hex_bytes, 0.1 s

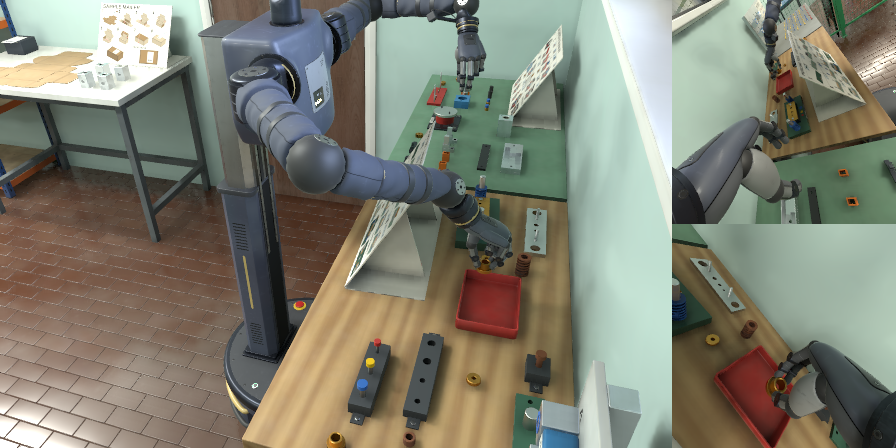R 298 748 934, 0 100 0, 100 0 3, 16, tips 14 29 124, 24 61 126, 6 60 125, -10 42 56, -22 42 51. L 351 578 1564, 0 100 0, -1 0 100, 57, tips 15 -11 124, 24 -82 125, 6 -83 126, -10 -40 66, -21 -40 59. Base. Camera 1672, -2 56 83, 100 4 0

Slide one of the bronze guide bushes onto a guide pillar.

91585C7E38067F8748FBF800800800800800800800800800800800800800800800800800800800800800699800800800800800800800800800800800800800800800800800800
